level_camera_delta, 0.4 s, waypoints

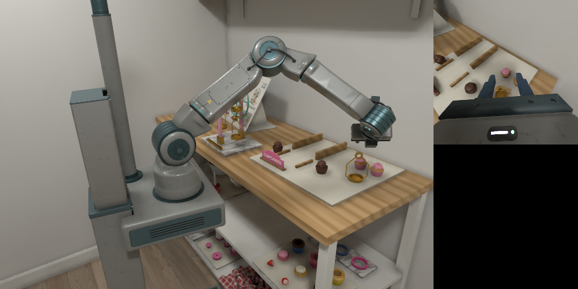R 486 435 1001, 28 58 77, 95 -7 -29, 46. Base. Camera 1464, -2 39 92, 100 5 0

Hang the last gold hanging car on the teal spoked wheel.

R482496479484487511501 B500500500
